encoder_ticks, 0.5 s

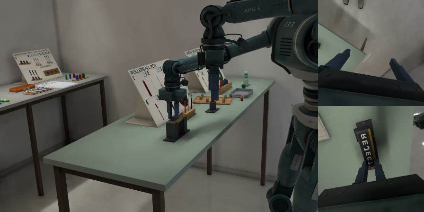R joints 71 5 -77 55 -112 88 162, 558 -22 97, 0 0 -100, -92 40 0, 19. L joints -26 118 25 101 114 -82 21, 419 407 306, 0 0 -100, 0 100 0, 110. Torso joints 494. Base. Camera 487 1412 543, 9 -96 -27, -100 -8 -4
2855,2100,1174,2671,776,3050,3892,19,1752,3396,2328,3193,3349,1121,2290,110,494,0,0,2048

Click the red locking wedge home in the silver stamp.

2854,2104,1174,2675,776,3049,3899,45,1752,3396,2328,3193,3349,1121,2290,110,494,0,0,2048
